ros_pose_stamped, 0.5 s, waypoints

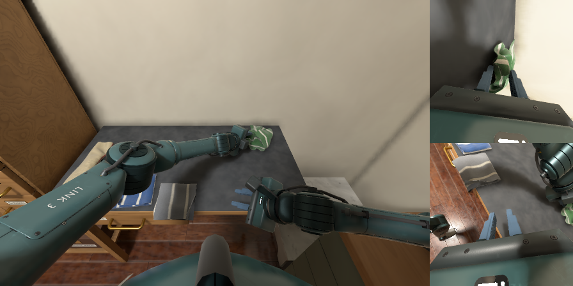R 371 -66 939, 52 52 -67, 85 -32 42, 24. L 680 -138 896, 67 -59 -46, 34 -30 89, 35. Base. Head 0 42. Camera 113 0 1380, 74 0 -67, 0 -100 0
right_pose: {position: {x: 0.3712, y: -0.0656, z: 0.9386}, orientation: {x: -0.704, y: -0.584, z: -0.403, w: 0.038}}
right_gripper: {position: 0.0237}
left_pose: {position: {x: 0.6801, y: -0.1378, z: 0.8957}, orientation: {x: 0.777, y: 0.352, z: 0.215, w: 0.475}}
left_gripper: {position: 0.0348}
base: {forward: 0.0000, left: 0.0000, turn_left: 0.000}
head: {pan: 0.001, tilt: 0.735}

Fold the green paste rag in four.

right_pose: {position: {x: 0.3712, y: -0.0654, z: 0.9387}, orientation: {x: -0.704, y: -0.584, z: -0.403, w: 0.038}}
left_pose: {position: {x: 0.6803, y: -0.1376, z: 0.8950}, orientation: {x: 0.777, y: 0.352, z: 0.216, w: 0.475}}
left_gripper: {position: 0.0252}
base: {forward: 0.0000, left: 0.0001, turn_left: 0.000}
